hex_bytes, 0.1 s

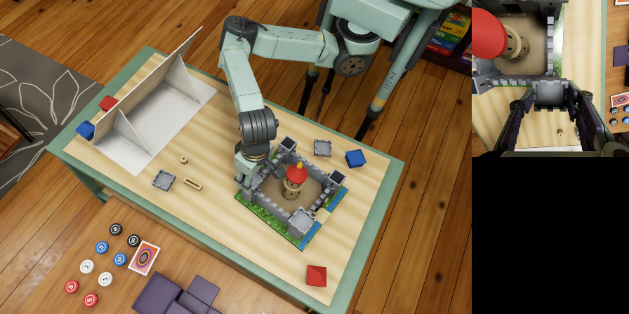R 40 839 393, 0 100 0, -65 0 -76, 53. Base. Camera 985, 0 88 48, 100 0 0

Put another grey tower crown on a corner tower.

7FC7FE815800800800A60800800800
